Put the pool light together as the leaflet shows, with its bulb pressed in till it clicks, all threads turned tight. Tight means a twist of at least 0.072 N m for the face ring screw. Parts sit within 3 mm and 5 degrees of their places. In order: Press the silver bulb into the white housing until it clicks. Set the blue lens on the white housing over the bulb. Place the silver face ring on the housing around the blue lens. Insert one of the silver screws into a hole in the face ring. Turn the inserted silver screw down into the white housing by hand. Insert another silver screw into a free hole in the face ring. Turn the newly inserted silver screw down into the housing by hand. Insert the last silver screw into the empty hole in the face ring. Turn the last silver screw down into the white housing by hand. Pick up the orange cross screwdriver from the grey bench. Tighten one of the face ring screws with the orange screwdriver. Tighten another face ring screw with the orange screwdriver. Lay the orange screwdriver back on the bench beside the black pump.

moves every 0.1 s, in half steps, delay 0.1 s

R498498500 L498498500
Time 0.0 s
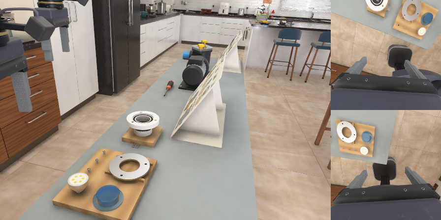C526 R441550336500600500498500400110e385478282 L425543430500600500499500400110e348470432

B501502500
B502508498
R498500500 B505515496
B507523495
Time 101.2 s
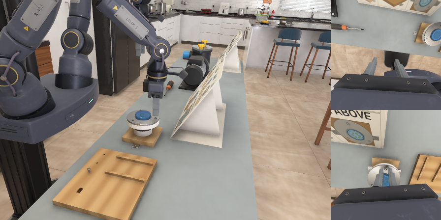C526 R499595443500600500505500400013e442485428 L479558515500600500479500402050e415470550

R498498500500384500500
R498498500500386500500e508508466
R498500500500386500500
R498500500500384500500
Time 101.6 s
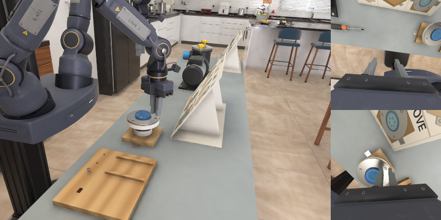C526 R499595443500600500579500439013e443486419 L479558515500600500479500402050e415470550

R498500498500386500500
R498498498500386500500
R496498500500386500500
R498500500500384500500
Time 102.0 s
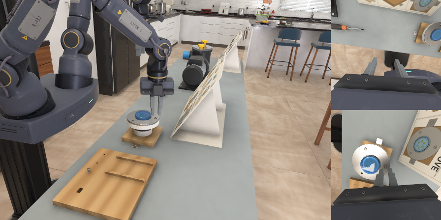C526 R499595443500600500598500521013e445489411 L479558515500600500479500402050e415470550

R498500500500388500500
R498498500500384500500
R498498500500382500500
R498502498500386500500
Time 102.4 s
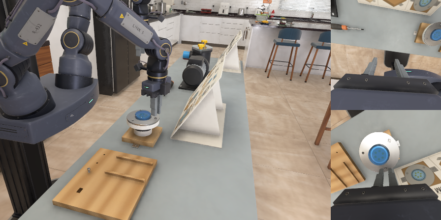C526 R499595443500600500556500583013e447493403 L479558515500600500479500402050e415470550

R498506498500384500500
R498512500500410500500
R498522500500456500500
R498522500500488500487
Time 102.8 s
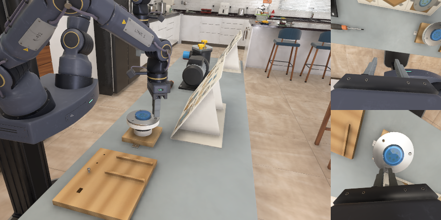C526 R499596443500600500471500596013e449498397 L479558515500600500479500402050e415470550

R498510500
hold
hold
hold
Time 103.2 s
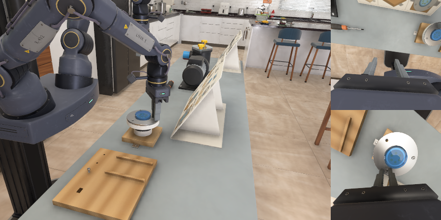C526 R499599443500600500466500594013e451500397 L479558515500600500479500402050e415470550

hold
hold
hold
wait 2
R498500498500526500500
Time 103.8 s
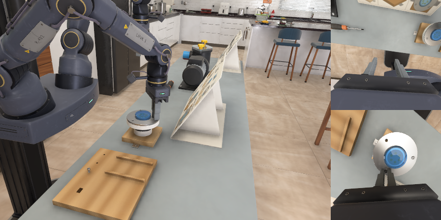C526 R499599443500600500466500594008e451500397 L479558515500600500479500402050e415470550

R498500498500572500500
R498500498500604500500
R498500498500612500500e492476534
R498500498500616500500
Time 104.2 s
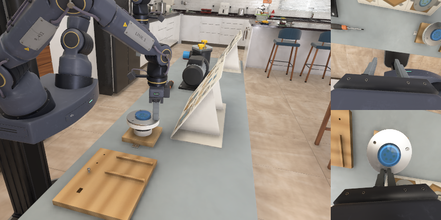C526 R499599443500600500511500599008e450497401 L479558515500600500479500402050e415470550

R498500498500616500500
R498500498500616500500
R498498498498614500500
R498498498498614500500
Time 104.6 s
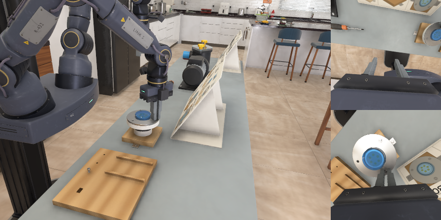C526 R499599443500600501583500556008e448492408 L479558515500600500479500402050e415470550

R498498498500616500500
R498498498500616500500
R498498498498616500500
R498498498498614500500
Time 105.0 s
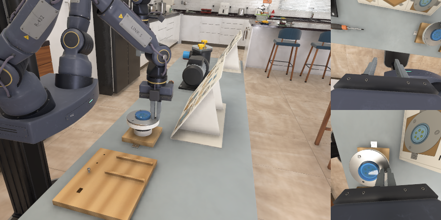C526 R499600443500600501596500473008e446489416 L479558515500600500479500402050e415470550

R500498498498616500500
R500498498500616500500
R500498498500616500500e490494550
R500498498498614500500
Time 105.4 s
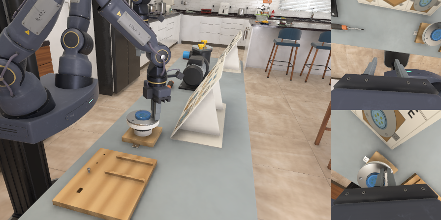C526 R499600443500600500542500409008e445487425 L479558515500600500479500402050e415470550

R500498498498614500500
R500498498498616498500
R500498498498616498500
R500498498498616498500
